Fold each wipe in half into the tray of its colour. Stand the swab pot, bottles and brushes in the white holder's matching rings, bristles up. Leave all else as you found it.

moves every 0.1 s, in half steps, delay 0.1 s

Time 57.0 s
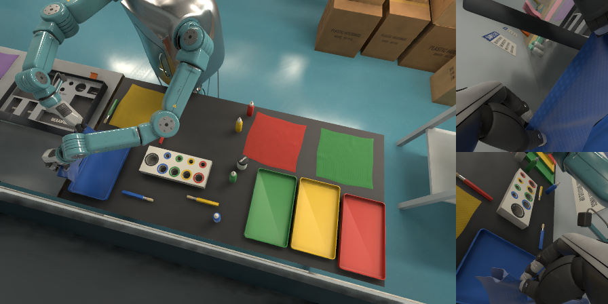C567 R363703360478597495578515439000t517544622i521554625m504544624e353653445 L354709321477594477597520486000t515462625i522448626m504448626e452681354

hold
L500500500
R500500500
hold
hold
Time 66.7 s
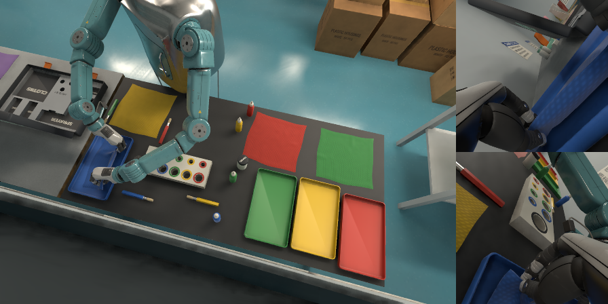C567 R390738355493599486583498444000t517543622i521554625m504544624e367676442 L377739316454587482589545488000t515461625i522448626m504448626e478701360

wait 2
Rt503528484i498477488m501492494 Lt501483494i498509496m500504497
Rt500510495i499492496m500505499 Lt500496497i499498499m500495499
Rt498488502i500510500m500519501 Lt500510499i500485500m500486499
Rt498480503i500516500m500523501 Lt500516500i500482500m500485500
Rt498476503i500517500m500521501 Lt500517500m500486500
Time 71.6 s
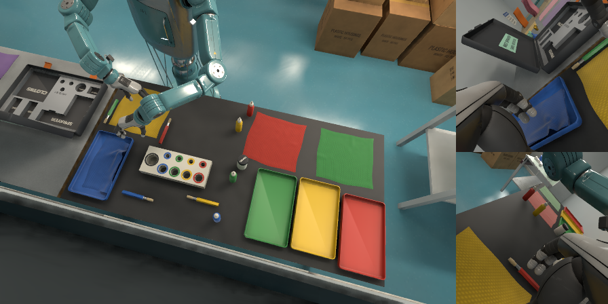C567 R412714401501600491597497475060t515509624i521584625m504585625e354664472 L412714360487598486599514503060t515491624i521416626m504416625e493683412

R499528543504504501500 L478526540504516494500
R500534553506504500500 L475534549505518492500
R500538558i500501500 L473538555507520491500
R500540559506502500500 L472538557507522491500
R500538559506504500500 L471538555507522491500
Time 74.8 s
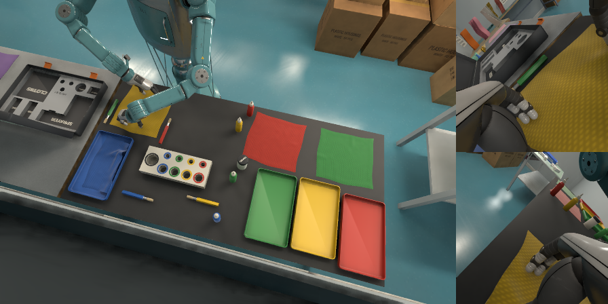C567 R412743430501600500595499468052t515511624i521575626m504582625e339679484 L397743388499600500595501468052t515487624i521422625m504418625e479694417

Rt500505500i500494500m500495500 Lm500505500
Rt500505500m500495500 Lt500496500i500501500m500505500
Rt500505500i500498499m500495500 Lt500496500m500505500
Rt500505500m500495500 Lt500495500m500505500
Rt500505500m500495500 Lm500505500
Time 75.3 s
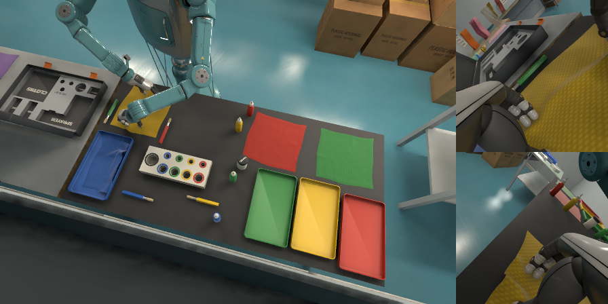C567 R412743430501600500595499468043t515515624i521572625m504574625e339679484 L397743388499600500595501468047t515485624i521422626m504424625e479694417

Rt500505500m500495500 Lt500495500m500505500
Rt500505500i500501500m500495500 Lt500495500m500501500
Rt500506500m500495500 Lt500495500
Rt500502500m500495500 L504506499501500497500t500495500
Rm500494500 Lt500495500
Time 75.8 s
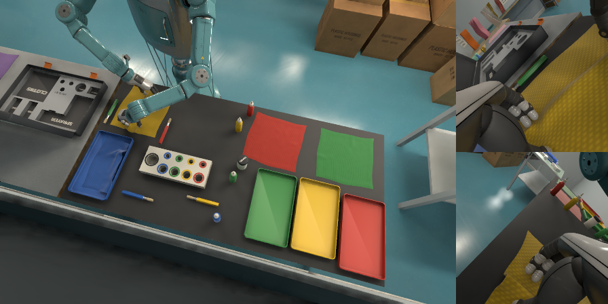C567 R412743430500600500595500468039t515517625i521572625m504569626e339679484 L397743388499600500595501468042t515481625i521423626m504424626e479694417

Ri500501501m500494500 Lt500495500m500501500
Rt500504499i500501500m500499499 Lt500494500
Rt501511498i500495499m500497498
Rt501517497i500490498m500495498 Lt500493500
Rt502521496i500489498m500493498 Lt500493498i500503499m500503499
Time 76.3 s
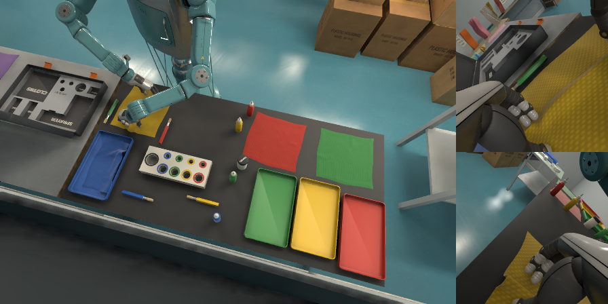C567 R412743430500600500595500468035t515519624i521572625m504566625e339679484 L398743388500600500595500468040t515478625i521423626m504423626e478694417

Ri500492498 Lt501486497i500508499m500506499
Rt501512497i500494499m500495499 Lt502479494i500512498m500508498
Ri500495499m500495499 Lt502481494i500511498
Rt500504499i499495499 Li500508499m500507499
Rt500504500i499496500m500496500
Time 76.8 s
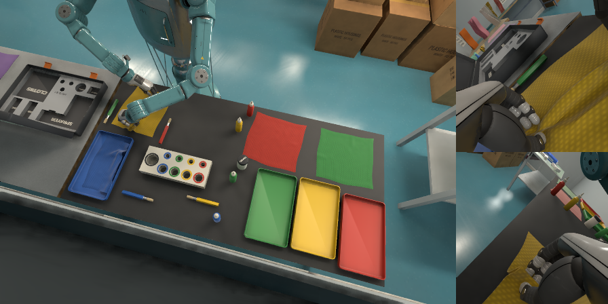C567 R412744430500600500595500468002t517541620i521560623m504558623e339679484 L397743388500600500595500468013t517460621i521434624m504428624e478694417

Rt500504499i500496499m500497500 Lt500498500i500503499m500505499
Rt500505499i500496499m500496500 Lt500498500i500503499
Rt500506498i500495499m500495499 Lt500497500m500504499
Ri500495499 Li500502500
Rt501507498i500494499m500495499 Lt500497500i500503500m500504500
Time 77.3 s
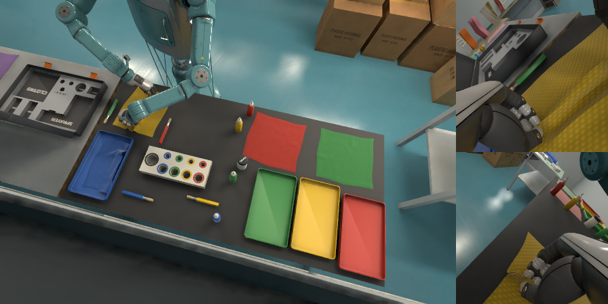C567 R412744430500600500595500468000t516541621i521557623m504554624e339679484 L398743388500600500595500468002t517454619i521439623m504434623e478694417

Rt501508498 Lt500497499
Ri500494498m501495498 Lt500496499i500504499m500503500
Rt500510497i500493498m501494498 Lt500495499i500505499m500504500
R500500500 L500498500
R500494500 L502494499
R500488500t500511496i499492497m500493497 L500488500t500494498i499506498m500504499
R499482498 L499480503
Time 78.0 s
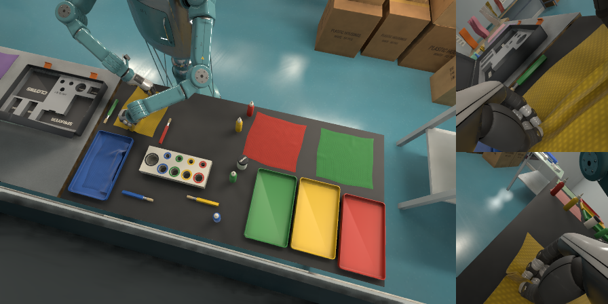C567 R412743430500600500595500468000t517541622i521556624m504554625e339679484 L398743388500600500595500468000t517453620i521440624m504438624e479694417

R499474498e496480495 L499474503t500493497
R499470498e493476494 L501470502i500507498
R499466498 L502466499m500501500
R500460500 L500460500
R500454500 L500454500
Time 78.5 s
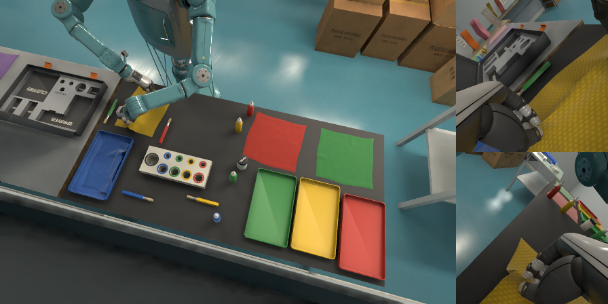C567 R412736430500600500595500468000t517541622i521556624m504553625e337675483 L398736388500600500595500468000t517453620i521440624m504441623e480692415

R500450500 L501450502m500501500
R499450498 L500450500
R499448498 L499448498
R500450500 L500450500i500507498
R500448500 L500448500e502474487
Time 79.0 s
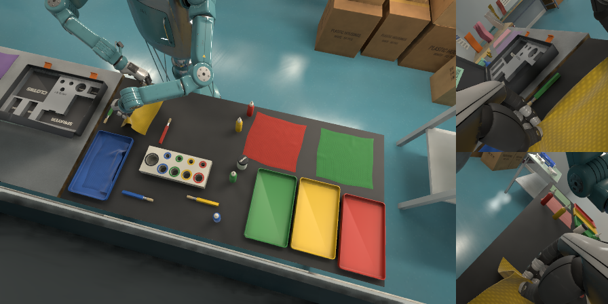C567 R412723430500600500595500468000t517541622i521556624m504553625e335668482 L398723388500600500595500468000t517453620i521440624m504442623e480687413

R501448502 L500450500
R500448500e497464497 L500448500t500492498
R500450500 L500448500i499507498
R500450500 L500450500t500492497i499508497m500501500
R500456500 L498456501t500492497i499509497m500502500
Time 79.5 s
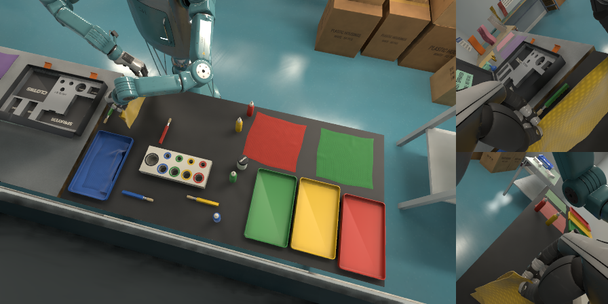C567 R412709430500600500595500468000t517541622i521556624m504552625e334660482 L398709388500600500595500468000t517452621i521440625m504442623e480681410

R500464500 L498464501i499510497
R500472500 L500472500
R500480500 L500480500
Lt501491496i500511496m500502499
hold
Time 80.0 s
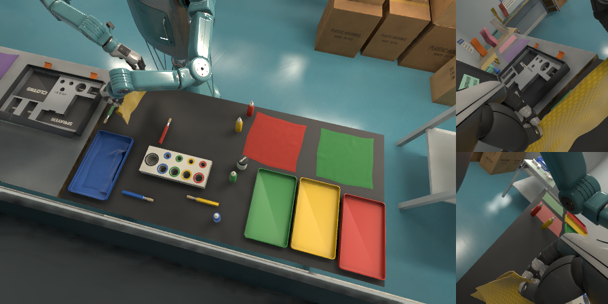C567 R412700430500600500595500468000t517541622i521556624m504552625e334656481 L398700388500600500595500468000t516452621i520440625m504443623e479677408

R500500500
hold
hold
L500500500
hold
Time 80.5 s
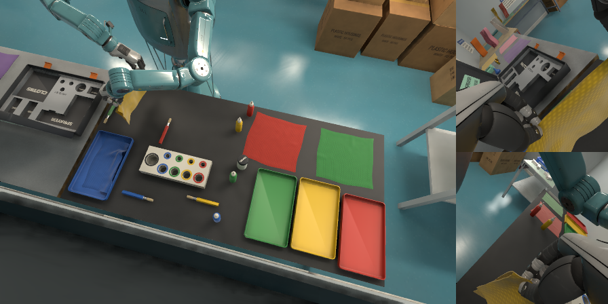C567 R412700430500600500595500468000t517541622i521556624m504552625e334655481 L398700388500600500595500468000t516452621i521440625m504444623e479677408

hold
hold
hold
hold
hold
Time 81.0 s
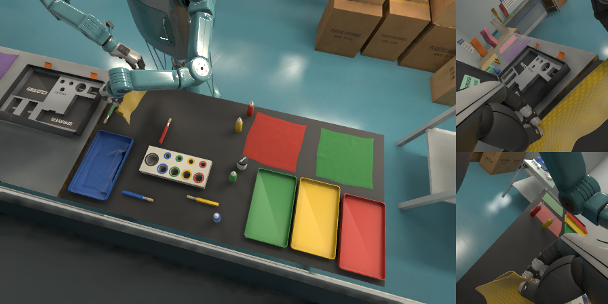C567 R412700430500600500595500468000t517541622i521556624m504552625e334655481 L398700388500600500595500468000t516452621i521440625m504444623e479677408

hold
hold
hold
hold
hold
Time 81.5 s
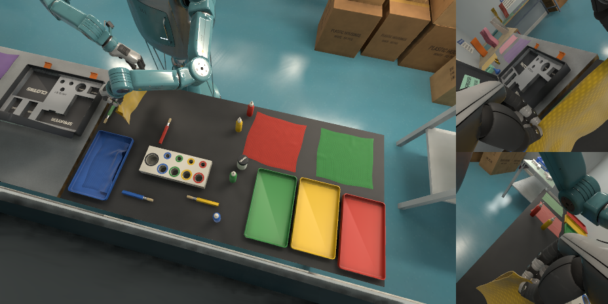C567 R412700430500600500595500468000t517541622i521556624m504552625e334655481 L398700388500600500595500468000t516452621i521440625m504444623e479677408

hold
R500498500 L500498500
R500488500 L500490500
R500476500 L500478500
R500464500 L500462500
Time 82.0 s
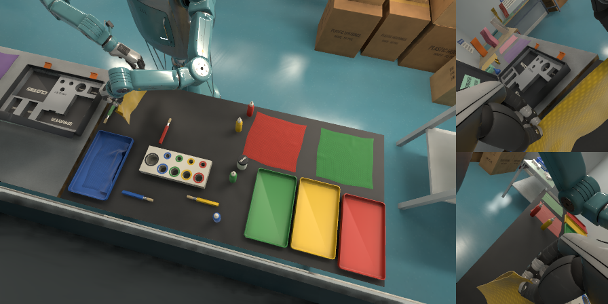C567 R412699430500600500595500468000t517541622i521556624m504552625e334655481 L398699388500600500595500468000t516452621i521440625m504444623e479676408

R502454499 L500452500
R502448499 L500446500
R500446500e502466499 L500446500
R500446500 L500446500
R500448500 L500448500
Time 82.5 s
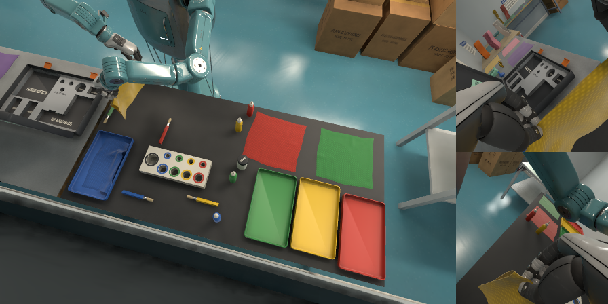C567 R412687430500600500595500468000t517541622i521556624m504552625e334649481 L398687388500600500595500468000t516452621i521440625m504444623e476670406

R500458500 L500458500
R500470500 L500470500
R500484500 L500484500
hold
hold
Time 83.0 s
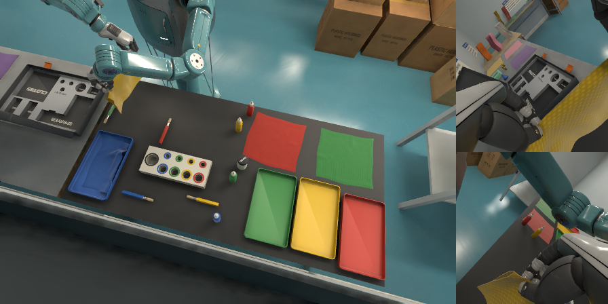C567 R412678430500600500595500468000t517541622i521556624m504552625e335644481 L398678389500600500595500468000t516452621i521440625m504444623e474665405

hold
hold
B500502500
B500506500
B500511500
B499516500
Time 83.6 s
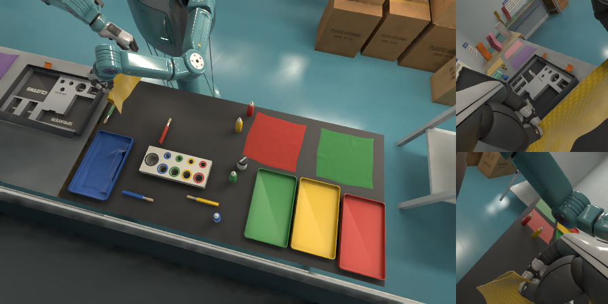C567 R413677429500600500595500468000t517541622i521556624m504552625e336644480 L399678388500600500595500468000t516452621i521440625m504444623e475665405

B498521500
B498526500
B498531500
B498536500
B498540500
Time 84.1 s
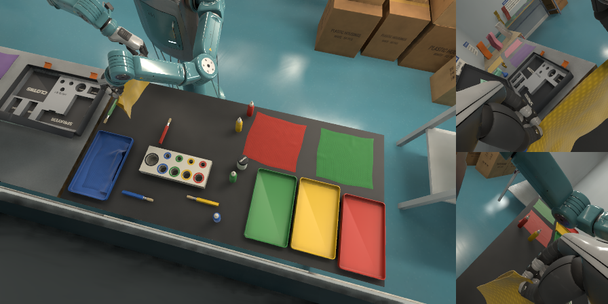C567 R424677424500600500595500468000t517541622i521556624m504552625e347644474 L410678382500600500595500468000t516452621i521440625m504444623e486665399

B497544500
B497548500
B497552500
B497556500
B496559500
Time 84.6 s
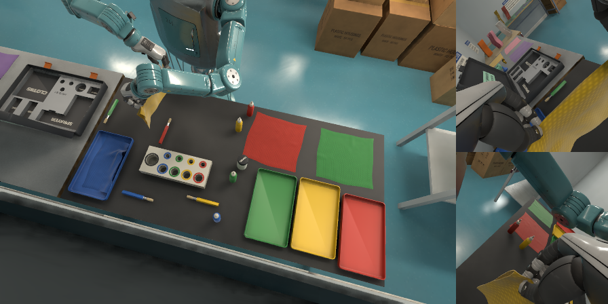C567 R446677412500600500595500468000t517541622i521556624m504552625e370644462 L433678370500600500595500468000t516452621i521440625m504444623e509665387

B496562500
B496565500
B496567500
B495568500
B495570500
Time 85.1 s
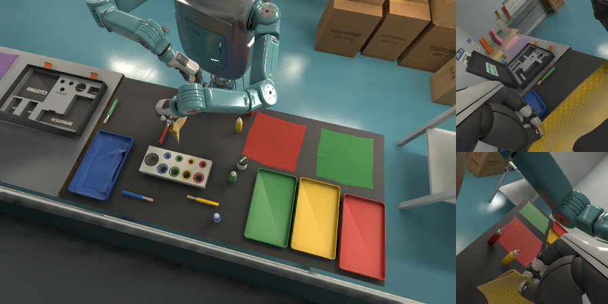C567 R478678395500600500595500468000t517541622i521556624m504552625e401644446 L464678354500600500595500468000t516452621i521440625m504444623e540665371

B496572500
B496572500
B495572500
B495573500
B495573500
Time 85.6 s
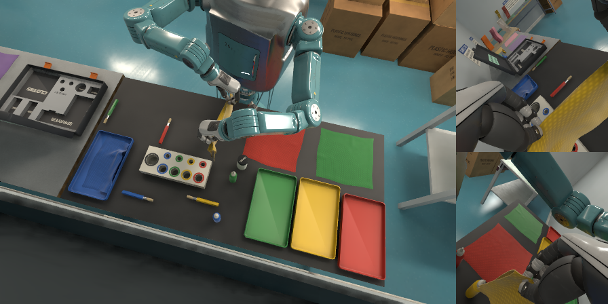C567 R513678377500600500595500468000t517541622i521556624m504552625e436644428 L499678335500600500595500468000t516452621i521440625m504444623e575665352

B496571500
B496570500
B496569500
B496567500
B496565500
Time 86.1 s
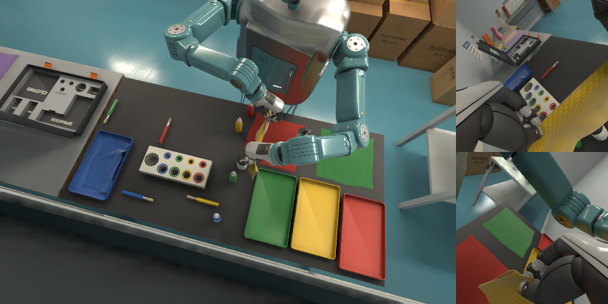C567 R552678357500600500595500468000t517541622i521556624m504552625e478644406 L538678315500600500595500468000t516452621i521440625m504444623e617665330

B496562500
B496559500
B496556500
B496553500
B497549500
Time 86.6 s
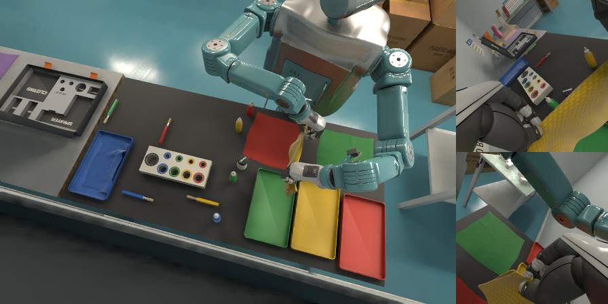C567 R579678342500600500595500468000t517541622i521556624m504552625e502644393 L565678301500600500595500468000t516452621i521440625m504444623e641665318

B497545500
B498541500
R498500501 B498536500
B498531500
B498527500
